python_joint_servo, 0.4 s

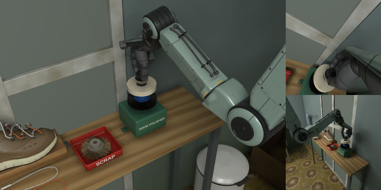R joints -5 11 106 -15 -83 23, 639 12 221, 0 1 -100, 94 -35 0, 26, tips 18 32 148, 32 78 149, 8 77 150, -13 51 68. Torso joints 787. Camera -111 525 827, 65 -45 -61, -58 -82 -2
arm.servo_j([-0.082, 0.198, 1.844, -0.258, -1.448, 0.400])
arm.gripper.move(0.026)
arm.move_thumb(0.018, 0.032, 0.148)
arm.move_index(0.032, 0.078, 0.149)
arm.move_middle(0.008, 0.077, 0.150)
arm.move_ring(-0.013, 0.051, 0.068)
torso.move(0.787)

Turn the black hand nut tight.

arm.servo_j([-0.213, 0.309, 1.687, -0.591, -1.694, 1.014])
arm.gripper.move(0.011)
arm.move_thumb(0.021, 0.051, 0.143)
arm.move_index(0.030, 0.068, 0.147)
arm.move_middle(0.008, 0.069, 0.147)
arm.move_ring(-0.013, 0.052, 0.068)
